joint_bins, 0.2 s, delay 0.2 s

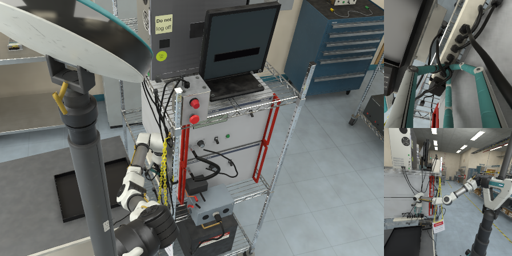R joints 48 13 57 50 -34 -79 65, 526 -655 87, 10 -14 -98, -44 -90 9, 6, tips 0 -13 198, 8 5 198, -3 4 197. Torso joints 530. Base. Camera -455 211 1608, 50 -55 -67, -70 -71 6

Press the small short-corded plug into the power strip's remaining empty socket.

129 129 128 124 128 129 131 27 128 128 128 128 128 128 128 128 128 128 128 128 128
